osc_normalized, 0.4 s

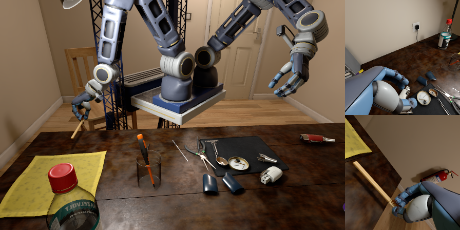R 12 -501 73, -9 3 -100, -76 -65 5, 4, tips 13 32 104, 20 48 105, 6 48 105, -8 35 48. L 620 -199 263, -50 -28 -82, -68 71 18, 30, tips 12 -18 105, 20 -60 106, 5 -60 105, -9 -34 55. Camera 724 -838 452, -54 71 -45, 78 62 3

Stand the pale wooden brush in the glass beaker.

[0.091, -0.117, 0.403, 0.053, 0.314, 0.284, 1.00, 0.000, 0.000, 0.000, 0.000, 0.000, 0.000, 0.000, 0.000, 0.000, -0.006, 0.006, -0.005, 0.000, 0.000, 0.000, 0.000, 0.000, 0.000, 0.26, 0.000, 0.000, 0.000, 0.000, 0.000, 0.000, 0.000, 0.000, 0.000, 0.000, 0.000, 0.000]
